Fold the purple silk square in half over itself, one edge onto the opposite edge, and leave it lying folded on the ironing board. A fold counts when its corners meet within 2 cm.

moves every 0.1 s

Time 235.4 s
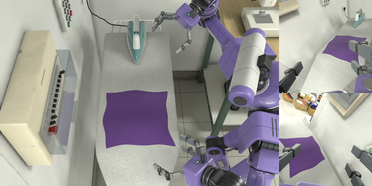C553 R524713473429543445430463561128e586751558 L524739360434541563572511569128e591791299

hold
R500498500 L500498500
R501494500e501494500 L500494500e507490496
R501488500e502488500 L501488500e511483494
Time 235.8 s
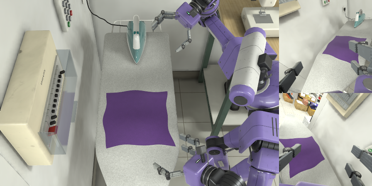C553 R525711473429543445430463561128e586750558 L524737360434541563572511569128e592789298

R501482500e503482500 L501482500e511478494
R500478500e504477501 L501477500500500501500e509474494
R500473500500500501500e504473501 L500473500e507470493
R501474500e504474501 L500475500e505471494
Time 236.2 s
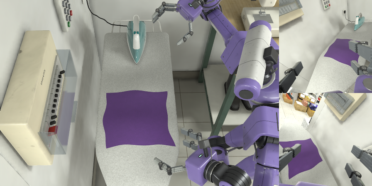C553 R525700473428543445430462561128e587740558 L524726360433540563572512569128e595777295

R501479500e503479500 L500479500e505477497
R500480500e503479500 L500479500e505477498
R500478500e503477500 L500478500e505476498
R501478500e504477500 L501478500e505476498
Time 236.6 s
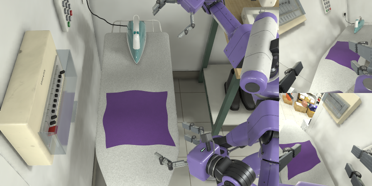C553 R525692473428543445430462561128e589730558 L524718360433541563572512568128e597766294

R501479500e504479500 L501480499e505478499
R500479500e504479500 L500479500e505478499
R500479500e505478500 L500479500e506477499
R501479500e506478500 L500478500e507476499
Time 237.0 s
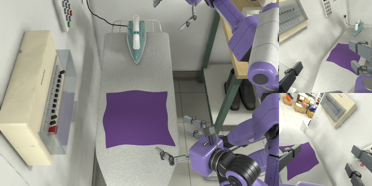C553 R525681473428543445430462561128e591720558 L524707360433540563572512569128e599756293

R501478500e506477500 L501478500500500501500e507476500
R501478500500500501500e507476500 L501478500e508476499
R500480500e508478500 L500480500e508476499
R500481500e508478500 L500481500e508476500
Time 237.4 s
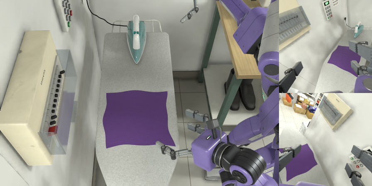C553 R526673473428542445431462561128e594710558 L525699360433540563572513568128e603745293

R499481501e509477500 L500482500e510475500
R499485501500500499500e510479500 L499485500500500499500e512477500
R498491500e510484500 L499491499e513481501
R497497500500501499500e507491500 L498498499500500499500e511488499
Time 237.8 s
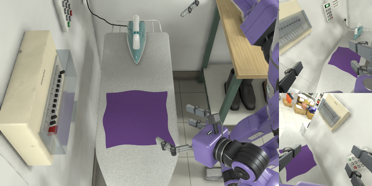C553 R525666473429543445430462561128e598701558 L524693360434541563572512568128e608735293

R498503500e503496500 L498502500
hold
hold
hold
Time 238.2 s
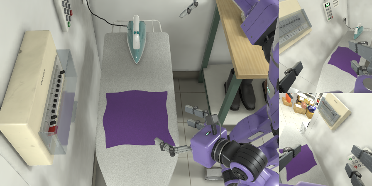C553 R524667473429544445430463561128e599700558 L524693360434541563572512568128e609734293

hold
R492511499499502499460 L497504503498501499460
R483524497498505497460 L492509507496502497460
R478535495496509495460 L488513510494503496460
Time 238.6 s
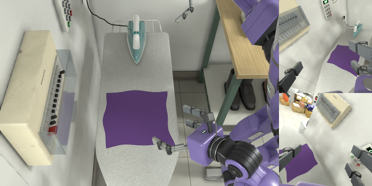C553 R520674472427545448433466566128e599701558 L522696362436545562574512566128e607732292

R476538495495513494500 L487515511493504496500
R478538495494515493500 L488517511492504496460
R480535495494516492460 L488517512492504496460
R482533496494516492468 L487517512493503496478
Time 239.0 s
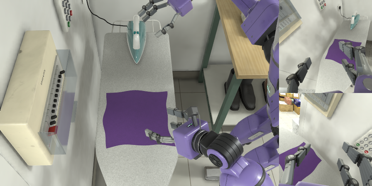C553 R510691470422550461446480582088e598700558 L516704367444557560579515560088e601725291

R483531497494515492500 L486518511493503496500
R484530497494515492500 L487519512493504496500
R484529497494516492500 L487518512493504496500
R485528497494516492500 L487518512492504496500
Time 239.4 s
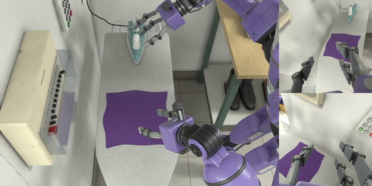C553 R503704469421556475466494594072e588702554 L510712373451567556583516554072e593720292

R486527497495515492500 L487519512492504496500
R487526497495515492500 L487520512493504496500
R487526497494515492500 L487519512493504497500
R487526497494515492500 L487519511493504497500
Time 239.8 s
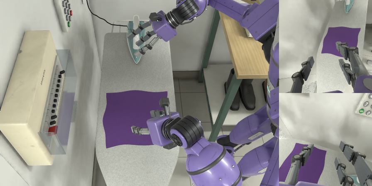C553 R497716467425565488488506599072e576709547 L504721378459576551587517546072e584718296

R488526498494515492500 L488520511493504496500
R488525498494516492500 L488520511493503496500
R489524497495516492500 L488520512493503496500
R489524497495515492500 L487521511493504496500
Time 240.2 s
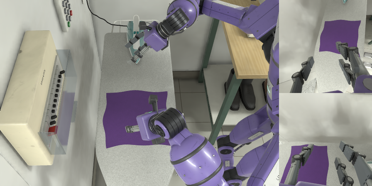C553 R492727466432573499514514598072e567716538 L499730383467583544591515539072e574718303

R489524498494515492500 L487521511493504496500
R489525498494515492500 L488520511493503497500
R490524498494515492500e487506484 L489520511493503497500
R490523498494515492500e488498487 L488521510493503497500
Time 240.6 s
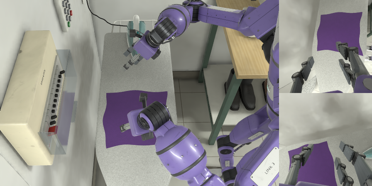C553 R487738465442581506538520590072e561721530 L493740388474589537594514533072e565718310

R490523498495515492500e488500487 L488521510494503497500
R490523497495515492500e488498488 L488521511494504496500
R491524497494515492500e489499488 L488522511493504496500
R490521498494516493500e491503486 L488520510493503497500
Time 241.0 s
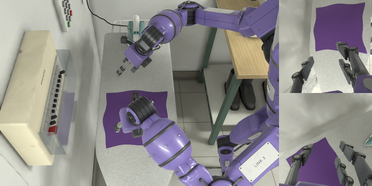C553 R482749464455588511560521577072e556720524 L488749393481594529596511526072e558719319

R491523498494515492500 L489521510494503497500
R490522497494515492500 L489521510494503497500
R491523497494515492500 L489522510493503497500
R491523498494515493500 L489522510493503497500
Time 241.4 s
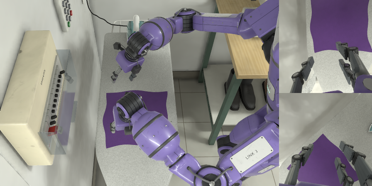C553 R478759463469594512579518558072e552724516 L483759397488597520598508520072e551720328

R491523498494515493500 L488521510494503497500
R491522498494515492500 L489521510494503497500
R491522497495515492500 L489522510494503497500
R491522497495515493500 L489523509494503497500
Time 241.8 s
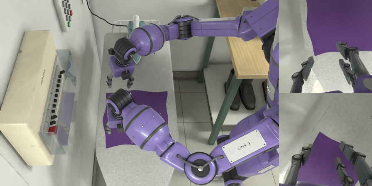C553 R474769462484598509592512537072e549727508 L478769401494599511599504515072e546720339

R492522497494515493500 L489522509494503497500
R492521498494515493500 L489521510494503497500
R492521498495515493500 L490521510494503498500
R493518498496513494500 L492518508495503498500
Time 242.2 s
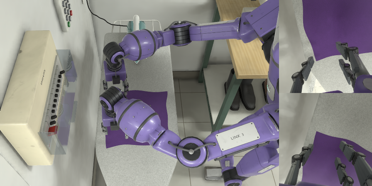C553 R471778461496600503599504516072e546729500 L474778405499600503599501510072e541720352

R495513498497509496500 L494513505496502499500
R497506499498504498500 L496506503498501500500
hold
hold
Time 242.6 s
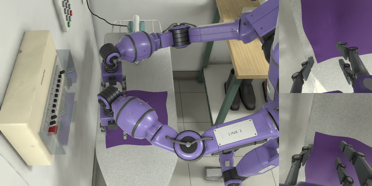C553 R469781461500600500600500508072e545729497 L472781407500600500600500508072e540720357

hold
R500509500 L500509500
R500518500 L500518500
R500522500 L500522500
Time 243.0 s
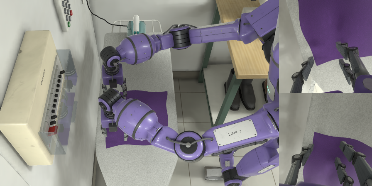C553 R470786461500600500600499508072e545730496 L472786407500600500600500508072e540722357

R499519500 L499519500
R500516500 L500516499
R501513500 L501514500
R500511500 L500511500
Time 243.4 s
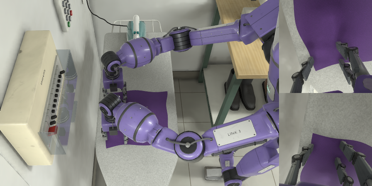C553 R469792461500600500600500508072e546733495 L472792406500600500600500508072e541725359

R500509500 L500509500
R500505500 L500505500
hold
hold
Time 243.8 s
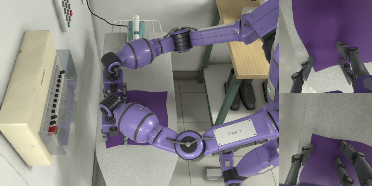C553 R469794461500600500600500508072e546733495 L472794406500600500600500508073e541725360

R505503500500501500490 L505503501500500500490e503507496
R510502501500501500490 L510502501500500500490
R509502501500500500490 L509502501500500499490
L505502500500500499490
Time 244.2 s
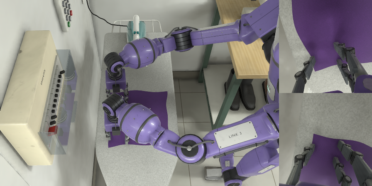C553 R472794461499600500600500508065e548735497 L474794407500600500600500508063e542727357

R501503501500500499490 L502503500500500499490
R500503500500500499490 L500503499500500499490
R500503501500500500490 L500503500500500499490
R501503501500500500490
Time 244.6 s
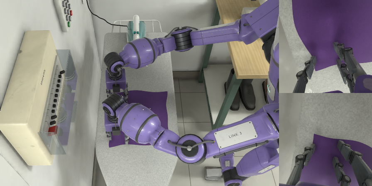C553 R472794461500600500600500508059e548735497 L475793407500600500600500508054e542727357

L501504500500500500490
R499504500500500500493
hold
hold
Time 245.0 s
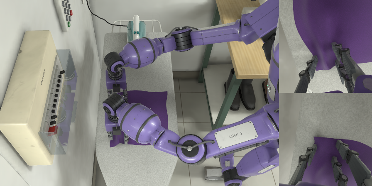C553 R472793461500600500600500508049e548735497 L475793407500600500600500508049e542727357

R499504501
hold
hold
R505504501500500500490 L505505500500500500490
R510504502500500500490 L510505500500500499490
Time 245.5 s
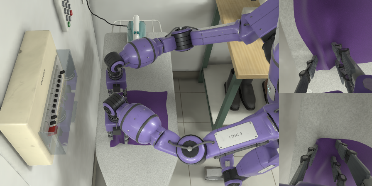C553 R473793461500600500600500508042e549735498 L476793407500600500600500508048e543727356

R508505502500500500490 L509505500500500499490
R505505502500501499490
R502505502500501499490
L501505498500499499490
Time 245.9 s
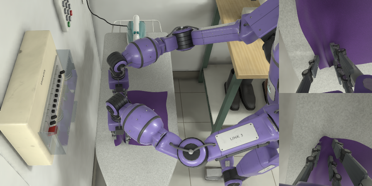C553 R475793461500600500600500508025e550736500 L478793407500600500600500508038e543728355

L500505498500499499490
L500505498500500499490
hold
hold
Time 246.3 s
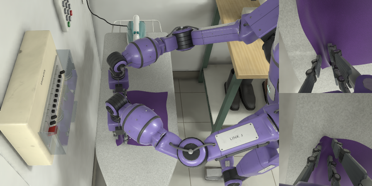C553 R475793461500600500600500508024e550736500 L478793408500600500600500508025e543728355

R506505502500500500490 L506506498499500500490
R511506503500500500490 L511507499499500500490
R509506503500500499490 L509506498500500499491
L505506498500500499493
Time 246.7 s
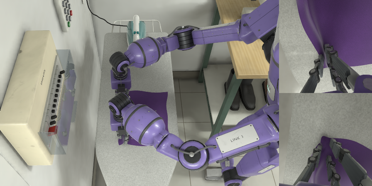C553 R478793461499600500600501508019e552738502 L481794408500600500600500508008e544729353

R502506502501501498490
R501506502501501499493 L500505498499499499495
R500505503501500500495
Re502504498 L500504498500500499500
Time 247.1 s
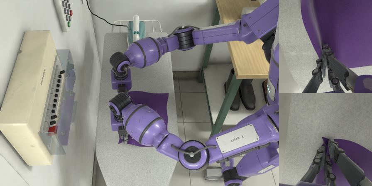C553 R478794461500600500600500509004e552738502 L481794408500600500600500508000e544729353

hold
L500504497
hold
hold
R504488502500501507500 L505488496499499508500
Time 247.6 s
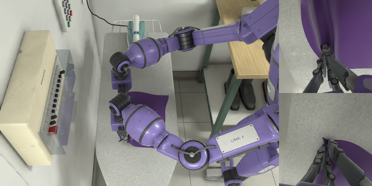C553 R478794461500600499600500509003e552739502 L481794408500600501600500508000e544729353

R509473502500501515500 L510472496498499516500
R516465501500501519495 L516464495498500519500
R521468498499501519500 L521467497498501518500e513499468
R524476497498500518500 L525476496498500517500
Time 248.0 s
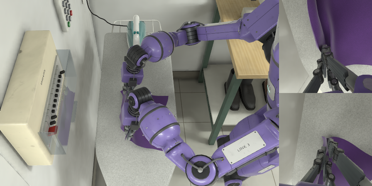C553 R483782461478597499597522508002e562742515 L486782407477597498597523508000e549728338

R524483496498500516500 L525483496499500516500
R517491497499500510500 L516490497500500510500
hold
L500502499
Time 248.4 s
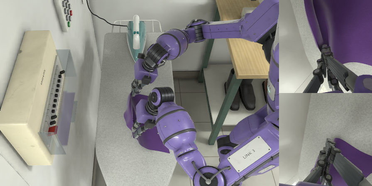C553 R492776459459591498591542507000e569745522 L494775405459591498591542507000e554729330

hold
L500501500
R501499500
hold
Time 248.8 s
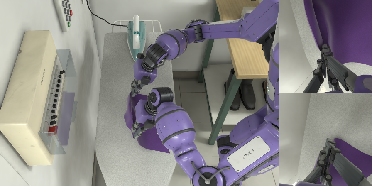C553 R492776460459591498591541507000e569745522 L494776405459591498591541507000e554729330

hold
hold
hold
hold
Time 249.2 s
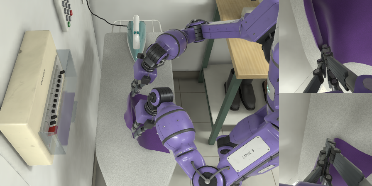C553 R491776459459591498591541507000e569745522 L494776405459591497591541507000e554729330

R512503498501503507500 L509506497500503507500
R524505496502506513500 L518511494501505513500
R531508494501505511500 L526512493501505511500
R529510494499503506500 L526511494500503506500
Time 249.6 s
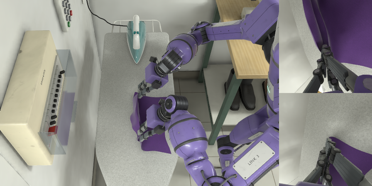C553 R502778458447584502585553502000e576750524 L502780403447585501585553502000e560732323

R524517496499502499500 L522516496499502499500
R519520497499502493500 L517518496498502493500
R514519497499501488500 L513517496499502488500
R511517497499501484500 L510516497499501485500
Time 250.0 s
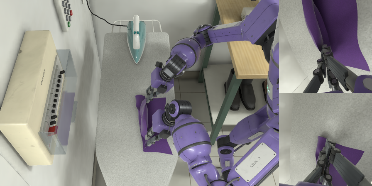C553 R509786456457590501590543499000e581754524 L510787401457590501590543499000e563734321

R508513498499501483500 L507512498499501483500
R506510499500501482500 L505509499499501481500
R503507499500500481500 L502505499499500481500
R501504499499500481500e478487491 L501503499500500482500
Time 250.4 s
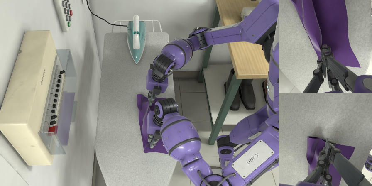C553 R512790455483599501599517498000e574753518 L511790401483599500599517498000e559732324

R500502499499500483500e477480496 L500502499500500483500
R499500500500500487500e480480498 L499502499500500486500
R499500500500500492500 L499501500500500492500
hold
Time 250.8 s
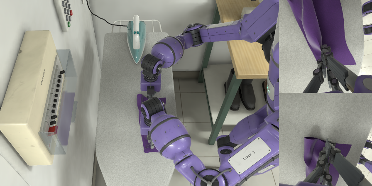C553 R511790455500600500600500498000e566746517 L511790401500600500600500498000e556730329

hold
hold
R500500500
hold
hold
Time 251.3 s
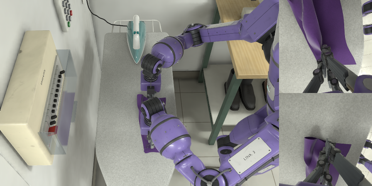C553 R511790455500600500600500498000e566746517 L511790401500600500600500498000e556730329

hold
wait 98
R493490500500497506500 L498491497499497506500
R485480500500494512500 L494480494499494512500
R480473500500495514500 L486473495500495513500
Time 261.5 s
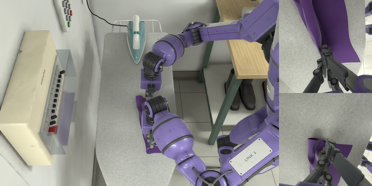C553 R508786455491600500600509502000e566745518 L510786399491600499600509502000e557729326

R478472500500498513500 L479472498500498513500
R474475500499500513500 L475475500500500513500
R474481500499500512500 L475481500499500511500
R478488500499500509500 L477488499499500509500
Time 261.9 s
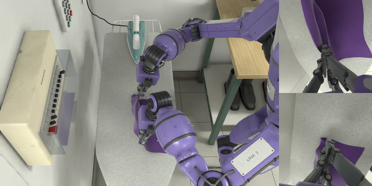C553 R498775455472596499596528504000e564741520 L500775399473596499596527504000e555724325

R481493500500500507500 L481493499500500507500
R489498500500500505500 L490498499500500504500
hold
L500500500
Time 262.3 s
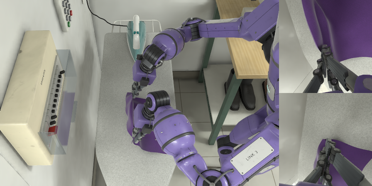C553 R492774455466594499594534504000e564740520 L495774399466594499594534504000e555723325

hold
R500500500
hold
hold
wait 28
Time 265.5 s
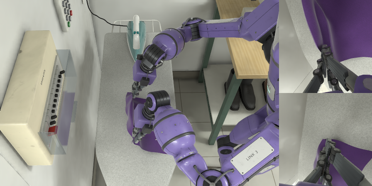C553 R493774455465594499594535504000e564740520 L495774399466594498594534504000e555723325

R501494500500500507500 L493508500499500508500
R502490500500500514500 L487515500499500516500
R500500501499500513500 L488518500500500519500
R495512501499500507500 L489516499500500519500
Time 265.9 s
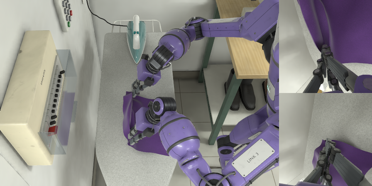C553 R493772455452588498588548504000e568742523 L491778399449586498586551503000e558728324

R493518501500501503500 L491517499499500518500
R494517500 L493516499499500516500
R499510500500500500500 L498509499499500512500
R503503501 L503502502500500509500e500497497
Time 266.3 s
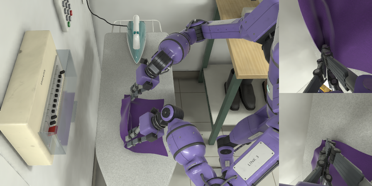C553 R491778455450586498586550503000e570745523 L488784399430571497571570503000e562734323

R505500501 L505499505500500507500e481463499
R504501501 L503500499499500505500e473446500
R501500500 L500499495e484464500
L501502497500499500500e496489500
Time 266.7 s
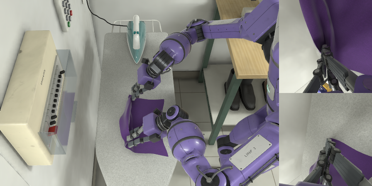C553 R492778455450586498586550503000e571745523 L489785399426567497567574502000e555719322

hold
hold
L500501500500500499500
hold
